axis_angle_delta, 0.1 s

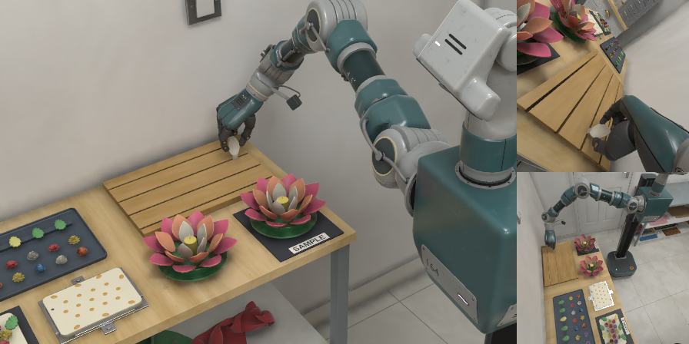R 140 -767 54, 7 -25 -97, 99 16 3, 14, tips 15 26 124, 16 67 125, 6 43 68, -10 40 60, -21 39 55. Base. Camera 659 681 1035, -30 -76 -57, -91 40 -5

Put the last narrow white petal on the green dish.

position: 0.0 0.0 0.3; rotation: -0.98 -0.19 0.03 0.8; gripper: 0.0; thumb: 0.1 0.5 -0.1; index: 0.1 -0.6 -0.1; middle: 0.0 0.1 -0.3; ring: 0.0 0.0 -0.1; little: 0.0 0.1 -0.1
base: 0.0 0.0 0.0
